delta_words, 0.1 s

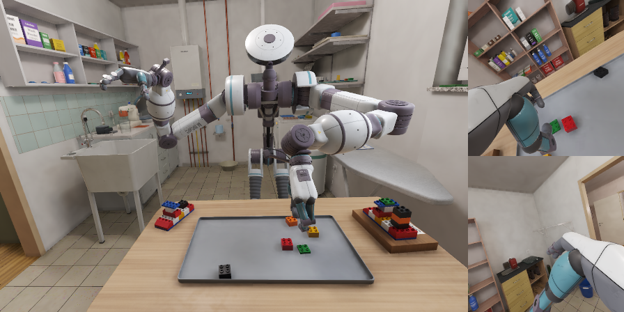R -402 -13 863, 11 54 -84, -85 -39 -36, 119, tips 21 -14 152, 30 130 154, 6 130 155. L 173 389 561, 1 100 -2, -2 2 100, 25, tips 24 -27 133, 25 -90 135, 9 -54 93. Camera 482, -1 29 96, 100 5 0

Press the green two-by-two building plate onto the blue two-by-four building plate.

R right 0t500500500 L right 15 down 30 near 9 tipnear 1 ccw 1 open 1t500500500i500500500m500500500
